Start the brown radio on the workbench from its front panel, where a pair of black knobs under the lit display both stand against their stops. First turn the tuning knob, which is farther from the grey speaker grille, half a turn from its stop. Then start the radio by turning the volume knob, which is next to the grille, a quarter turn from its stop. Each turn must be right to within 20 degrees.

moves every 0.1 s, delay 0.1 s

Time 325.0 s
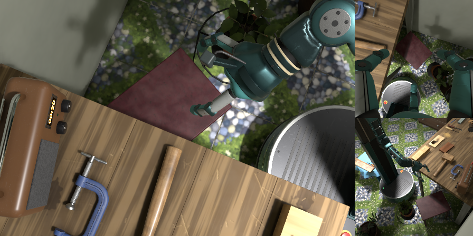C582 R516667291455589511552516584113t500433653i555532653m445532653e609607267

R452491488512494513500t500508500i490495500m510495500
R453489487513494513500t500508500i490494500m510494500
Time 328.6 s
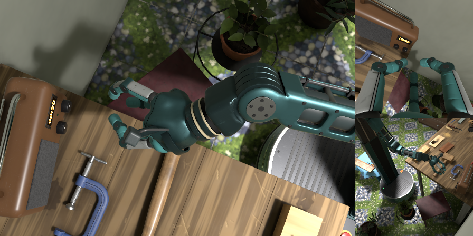C582 R477656276425558532536496593032t500476652i521512652m479512653e592625262

Re498521501
Re497520501
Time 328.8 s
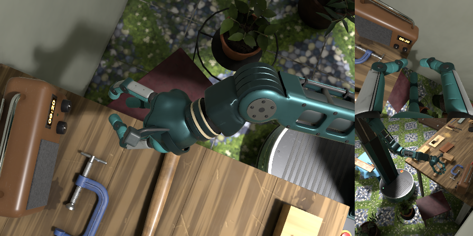C582 R477656277425558532536496593032t500476652i521512652m479512653e591627262

Re497519501
Re496518501
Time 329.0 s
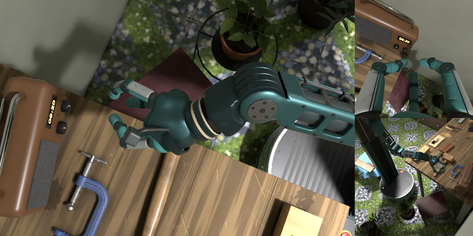C582 R477656276425558532536496593032t500476652i521512652m479512653e591632262

Re496518501
Re495518501
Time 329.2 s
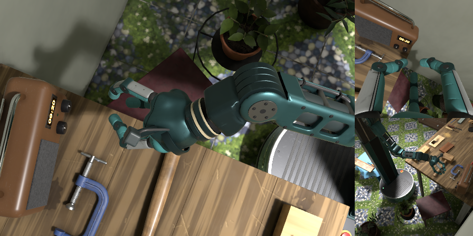C582 R477656276425558532536496593032t500476652i521512652m479512653e590635262

Re495518501
Re494518501
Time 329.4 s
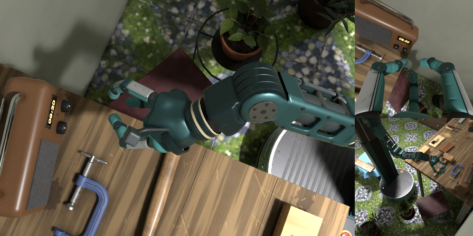C582 R477656276425558532536496593032t500476652i521512652m479512653e589639262

Re494518501
Re493518502
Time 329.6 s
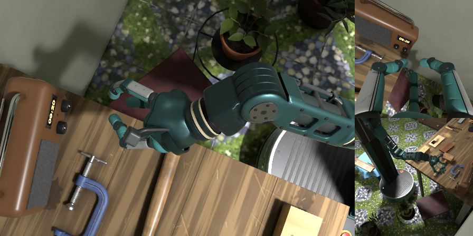C582 R477656277425558532536496593032t500476652i521512652m479512653e588645262

Re493518502
Re492517502
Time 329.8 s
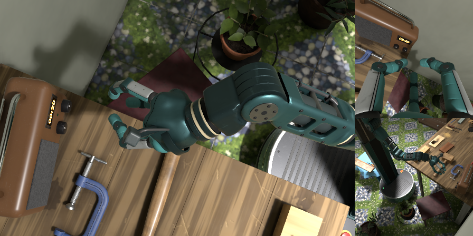C582 R477656276425557532536496593032t500476652i521512652m479512653e586648263

Re492516502
Re492516502
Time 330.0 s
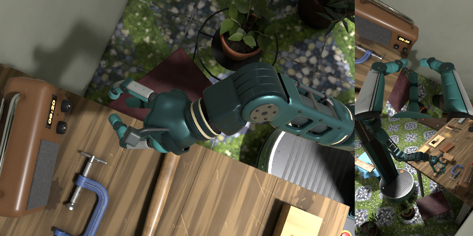C582 R477656277425558532536496593032t500476652i521512652m479512653e585652263

Re491516502
Re491516502
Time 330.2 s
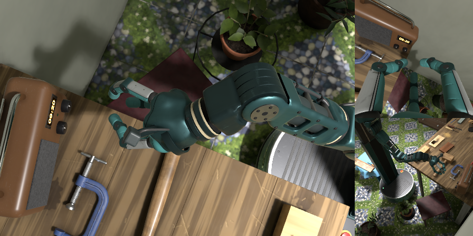C582 R477656277425558532536496593032t500476652i521512652m479512653e584653263

Re491515502
Re491514502
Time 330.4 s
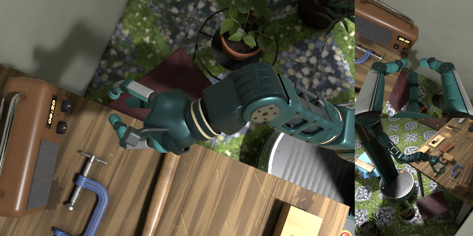C582 R477656276425557532536496593032t500476652i521512652m479512653e581658264

Re490513502
Re490513502
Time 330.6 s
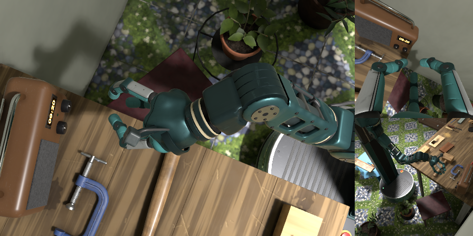C582 R477656276425558532536496593032t500476652i521512652m479512653e580660264

Re490513502
Re490513502
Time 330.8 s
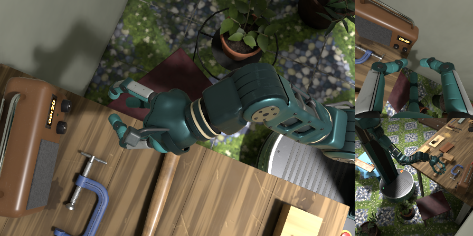C582 R477656277425558532536496593032t500476652i521512652m479512653e578662264

Re490512502
Re490511502
